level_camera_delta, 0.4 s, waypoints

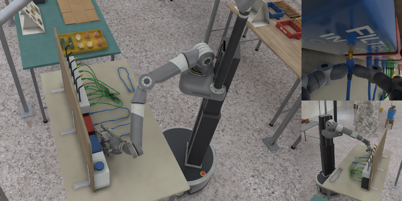R -162 1594 1094, -74 48 47, -20 -83 52, 7, tips 0 -19 158, 30 94 176, 0 11 161, -30 94 177. Base. Camera 2454, 7 73 68, 100 -9 0

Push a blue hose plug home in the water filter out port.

R499496495500500500493t500516489i500500500m500476484r500500500 B500500500
